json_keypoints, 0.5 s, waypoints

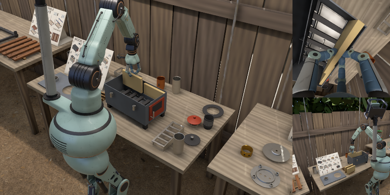R 492 135 884, 2 1 -100, 100 -8 2, 10, tips 0 -20 146, 7 6 143, -7 6 143. Base. Camera -800 -964 1902, 65 49 -58, 61 -79 0
{"arm": {"points": [489.9, 134.1, 1004.3, 477.6, 136.1, 884.1, 507.2, 133.6, 884.6], "thumb": [0.0, -19.5, 146.0], "index": [6.9, 6.5, 142.8], "middle": [-7.1, 6.4, 142.6]}, "base": [0.0, 0.0, 0.000]}

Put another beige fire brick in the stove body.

{"arm": {"points": [501.8, 134.5, 1002.3, 491.4, 136.3, 882.0, 517.1, 134.2, 882.5], "thumb": [0.0, 7.7, 129.1], "index": [4.8, -11.3, 136.5], "middle": [-6.0, -11.3, 136.6]}, "base": [0.1, -0.1, 0.000]}
